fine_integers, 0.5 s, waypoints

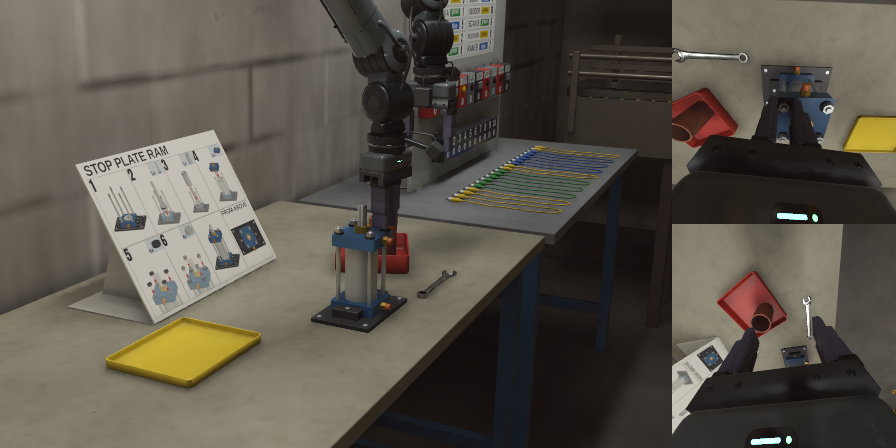R 303 -311 257, 0 0 -100, -100 0 0, 76. L 273 -32 166, 0 0 -100, 16 99 0, 20. Base. Camera -312 1336 564, 43 -86 -26, -89 -45 1
30303,-31127,25667,22245,-22177,5,7565,27324,-3161,16642,2491,31308,14,2030,0,0,0

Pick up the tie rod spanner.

28958,-28940,24163,22137,-22284,67,3867,27388,-2858,21182,-2666,31311,-11,2030,-12,23,-2
